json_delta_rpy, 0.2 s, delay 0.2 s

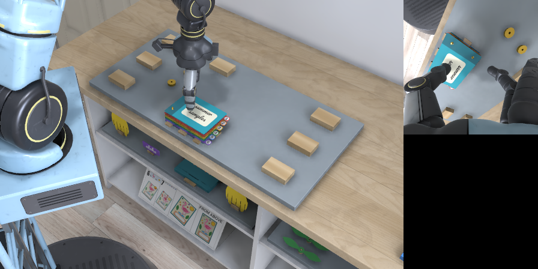R 469 227 99, 0 2 -100, 42 91 2, 84, tips 0 -58 176, 30 121 160, 0 49 178, -30 125 157. Camera 183 -741 973, 21 66 -72, 95 -31 0

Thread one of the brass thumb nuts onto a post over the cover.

{"arm": {"position": {"x": 4.0, "y": 21.2, "z": 0.9}, "rotation": {"roll": 0.2, "pitch": -0.1, "yaw": 13.3}, "grip": 0.36, "thumb": {"thumb_x": 0.0, "thumb_y": 6.5, "thumb_z": -7.0}, "middle": {"middle_x": 0.0, "middle_y": -7.5, "middle_z": -5.8}}}
